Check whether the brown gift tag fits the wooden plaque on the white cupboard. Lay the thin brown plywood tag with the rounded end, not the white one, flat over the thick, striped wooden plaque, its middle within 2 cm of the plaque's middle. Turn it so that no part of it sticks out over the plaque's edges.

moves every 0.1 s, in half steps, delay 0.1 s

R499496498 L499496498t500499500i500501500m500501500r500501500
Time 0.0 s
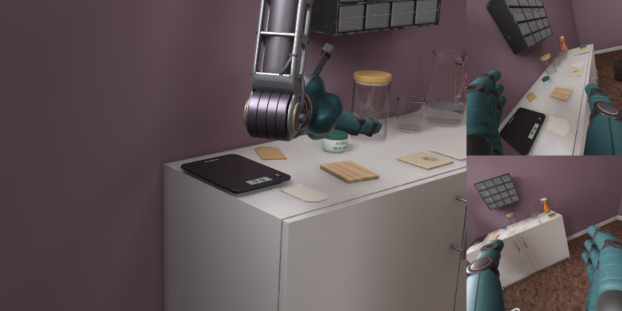C517 R801589595460514591589529535202t500381732i537616735m500616735r463616735e810485457 L547588636532513594585539465202t500620732i537383734m500383734r463383734e540472587

L498496500501500502500t500498500
L499498504503500505500t500496502i500502501m500502501r500502501
L498498510503502511500t500498500i500503500m500503500r500503500
L496498517506502518500t500495500i500505500m500505500r500505500
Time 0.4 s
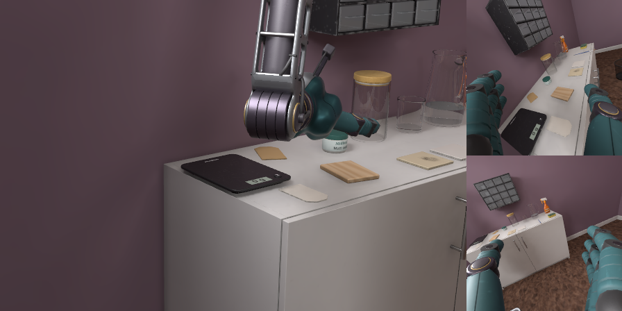C517 R801588595460514591589529535202t500381732i537616735m500616735r463616735e810485457 L547588637532513594583544465202t500617733i537385735m500385735r463385735e540472588

L492498525506504524500t500490499i500510499m500510499r500510499
L492500531505504530500t500499500i500499500m500499500r500499500
L491502537504504532500t500497501i500501500m500501500r500501500
L490500541504504534500t500500499i500503500m500503500r500503500
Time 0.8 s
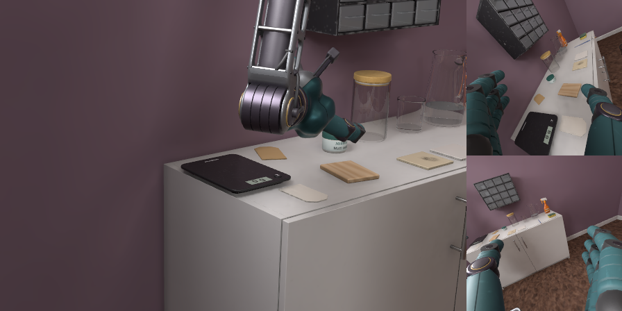C517 R801588595460514591589529534202t500381732i537616735m500616735r463616735e810485457 L545589645533516593570562465195t500612733i537389735m500389735r463389735e543470591

L489500543503506536500t500492499i500512500m500512500r500512500
L489500545501506535500t500490499i500511500m500511500r500511500
L488502547499506535500t500490500i500511500m500511500r500511500
L488502547497506536500t500493500i500504500m500504500r500504500
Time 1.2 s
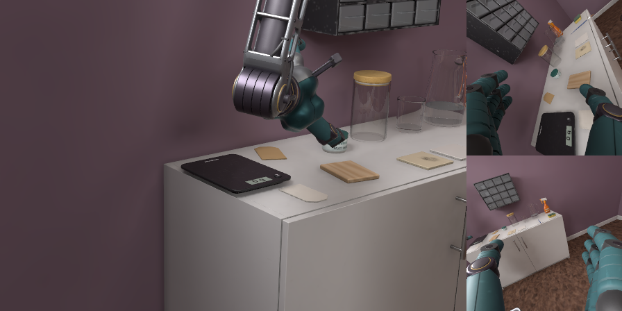C517 R801588595460514591589529534202t500381732i537616735m500616735r463616735e810485457 L542590655533524591548579462171t500602732i537402735m500402735r463402735e549466595

L488502547497506536500t500494500i500507500m500507500r500507500
L486500546497506536500t500494500
L489502545495508534500t500493500i500510500m500510500r500510500
L489504545494508533500t500492500i500510500m500509500r500509500
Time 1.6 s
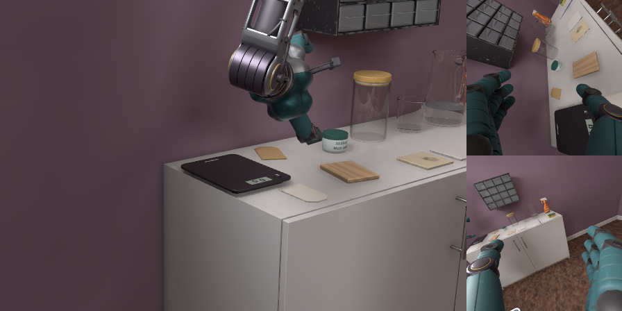C517 R801588595460514591589529534202t500381732i537616735m500616735r463616735e810485457 L539592666532534588523588458157t500595732i537410735m500410735r463410735e556460599

L488504547491510535500t500492500i500511500m500511500r500511500
L488504547491510535500t500492500i500504500m500504500r500504500
L488504547490510532500t500493500i500504500m500504500r500504500
L489506545490512532500t500492500i500505500m500505500r500505500
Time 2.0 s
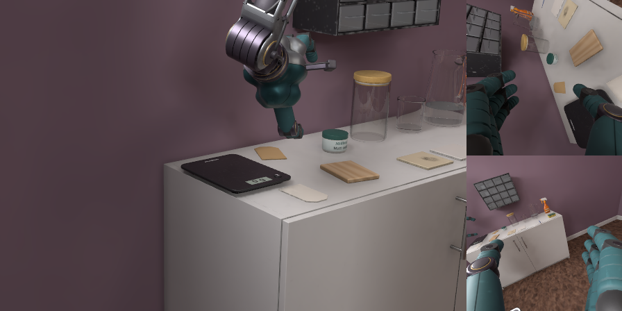C517 R801588595460514591589529534202t500381732i537616735m500616735r463616735e810485457 L536595677530548583496587451140t500587732i537419735m500418735r463418735e563455602

L491506545490514532500t500492500i500511500m500511500r500511500
L489506545488514532500t500491500i500505500
L488508547488514532500t500491500i500507500m500510500r500510500
L488508547488514530500t500492500i500505500m500505500r500505500
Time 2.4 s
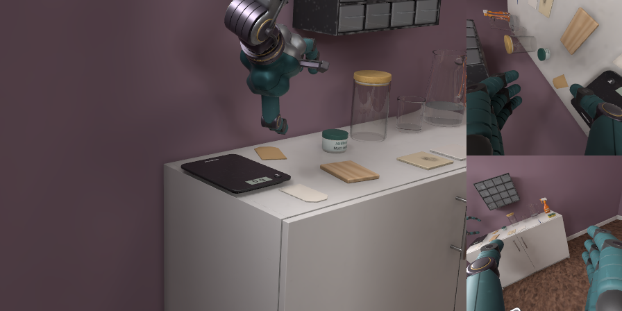C517 R801588595460514591589529534202t500381732i537616735m500616735r463616735e810485456 L533598687527561574469579446120t500578732i537426735m500429735r463429735e570452606

L491512545486516530500t500493500i500511500m500505500r500505500
L491512545484516529500t500493500i500505500m500505500r500505500
L491514545485518527500t500492500i500508500m500505500r500505500
L491516543485518527500t500489500i500505500m500505500r500505500
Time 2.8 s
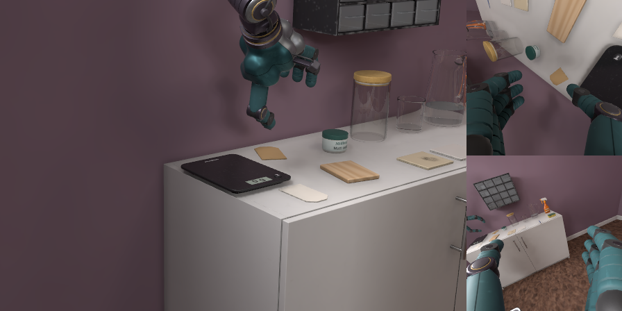C517 R801588595460514591589529534202t500381732i537616735m500616735r463616735e810485456 L531602697523574563447564444106t500570732i537435735m500435735r463435735e576452611

L490520541483518527500t500489500i500511500m500509500r500509500
L492520541483520525500t500490500i500505500m500505500r500505500
L492522541481520524500t500495500i500505500m500505500r500505500
L492526541482520522500t500495500i500505500m500505500r500505500
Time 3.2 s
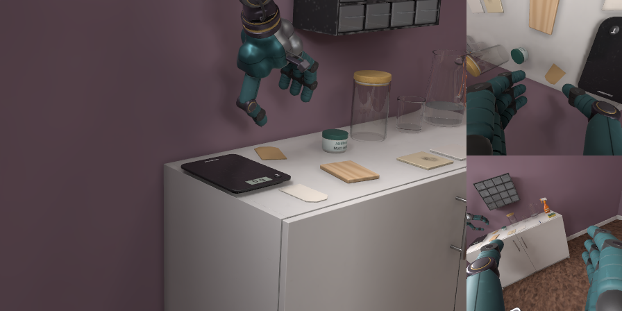C517 R801588595460514591589529534202t500381732i537616735m500616735r463616735e810485456 L528608706518586548427545447089t500559732i537443735m500441735r463441735e582458619

L494528538482520522500m500505500r500505500
L494530533482522522500m500505500r500505500
L496530532480522520500t500496499m500501499r500501499
L495532528479522517500t500499500m500502500r500502500
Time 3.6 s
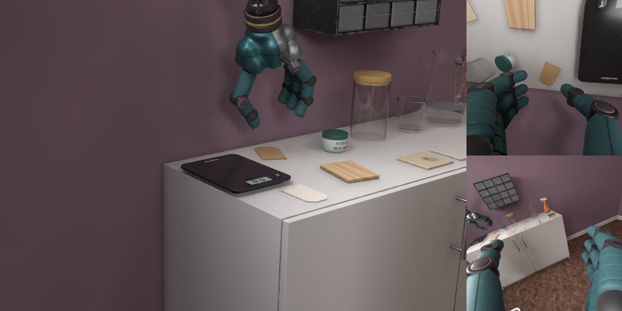C517 R801588595460514591589529534202t500381732i537616735m500616735r463616735e810485456 L527615714512594531414525456081t500556732i537447735m500447735r463446735e588469629

L498534524479522517500m500501500
L497532520480520515500
L498528514482520514500
L498526510482520512500
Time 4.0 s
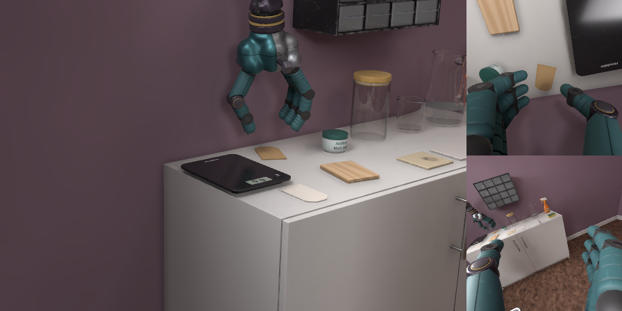C517 R801589595460514591589529534202t500381732i537616735m500616735r463616735e810485456 L525622719505599513405509469080t500555732i537447735m500447735r463447735e592485638

L500522508485516511500
L499518506488512507500
L499510504490510506500
L498506500495506505500
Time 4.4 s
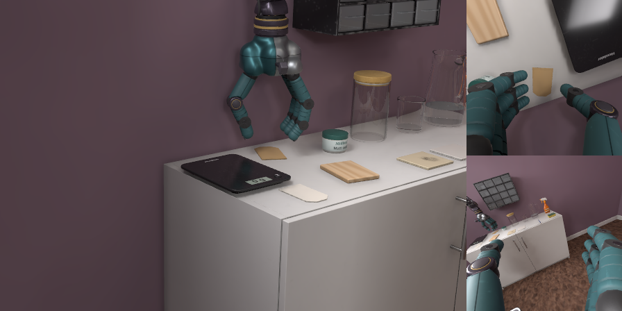C517 R801588595460514591589529534202t500381732i537616735m500616735r463616735e810485456 L525627720500600500402500480080t500555732i537447735m500447735r463448735e593497641

L502502500498502501500
L500500498
hold
L499498496
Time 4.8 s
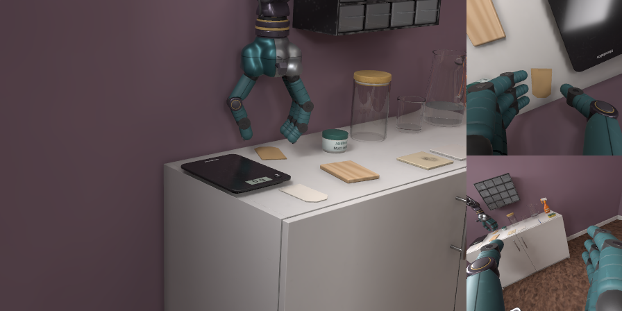C517 R801588595460514591589529535202t500381732i537616735m500616735r463616735e810485456 L525628721500600499402500480080t500555732i537447735m500447735r463448735e593500642

hold
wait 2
L500496498
Lt500496500i500504500m500504500r500504500
L502500499t500490500i500510500m500509500r500509500
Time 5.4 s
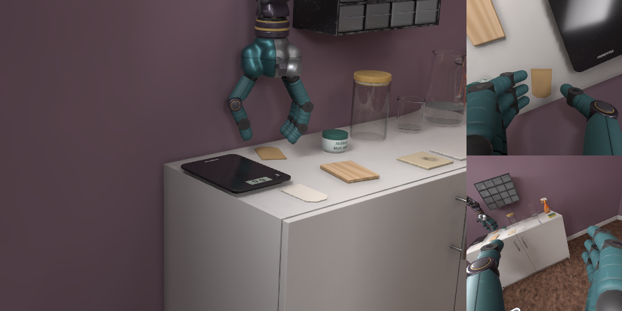C517 R801588595460514591589529535202t500381732i537616735m500616735r463616735e810485456 L525628721500600499402500480079t500555732i537448735m500448735r463448735e592499642

L506502501t500487500i500513500m500512500r500512500
L508504502t500498500i500501500m500501500r500501500
L506502501502502500500t500495498i500502499m500503499r500503499
L506502501t500496500i500504500m500503500r500503500
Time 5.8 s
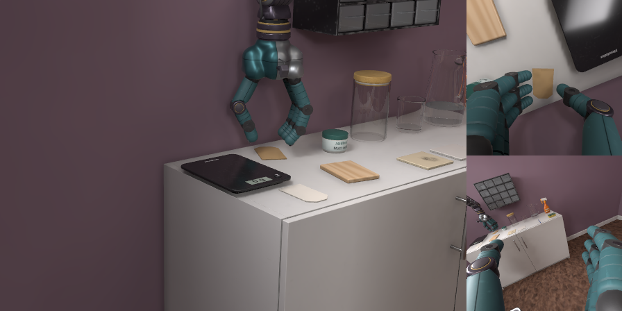C517 R801588595460514591589529535202t500381732i537616735m500616735r463616735e810485456 L527630722500600500402500481062t500546732i537456735m500456734r463456734e593500642

L506502501t500496500i500503500m500502500r500502500
L504504501t500495499i500503500m500502500r500502500
L504504501t500491498i500504499m500504499r500505499
L502504500t500499500i500501500m500501500r500501500
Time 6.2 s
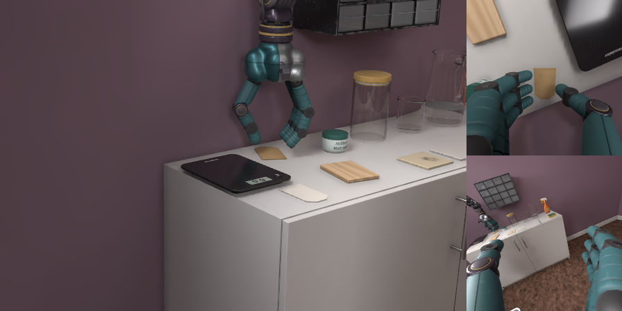C517 R801588595460514591589529535202t500381732i537616735m500616735r463616735e810485456 L528632722500600500402500481054t500541731i537460735m500459734r463459734e593502642

L502506499t500497500i500502500m500502500r500502500
L500506498t500503501
L500506498
L500506498m500501500
